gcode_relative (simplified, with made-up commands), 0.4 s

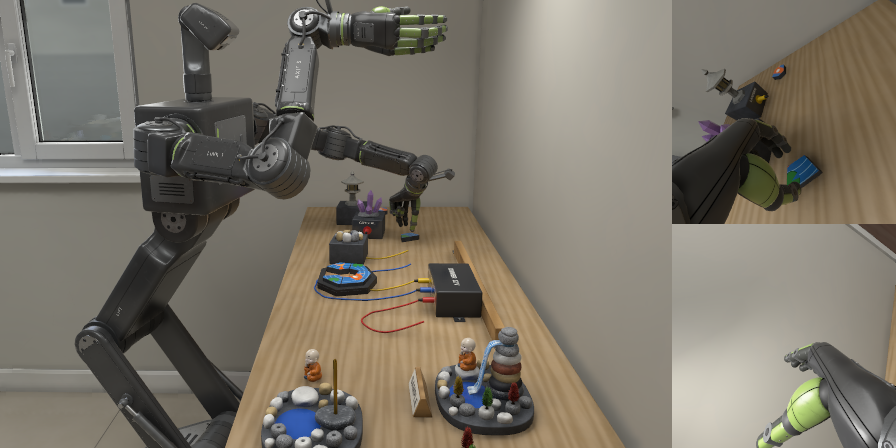R 558 -93 631, 72 67 15, 69 -69 -23, 96, tips 15 -12 123, 21 106 124, 4 106 125, -13 107 122, -28 104 102. L 437 502 48, -2 1 -100, 62 -78 -2, 41, tips 15 -19 124, 24 -74 125, 6 -75 125, -10 -40 66, -22 -39 59. Base. Camera 753 -1347 579, -27 92 -27, 96 28 -1

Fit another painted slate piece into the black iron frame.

T2 G91 G1 X2.1 Y1.5 Z-24.7 A-0.1 B0.1 C-0.4 S38.9
T2 M100 (thumb) 0.0 -3.1 0.0
T2 M100 (index) 0.0 2.2 0.0
T2 M100 (middle) 0.0 2.3 -0.3
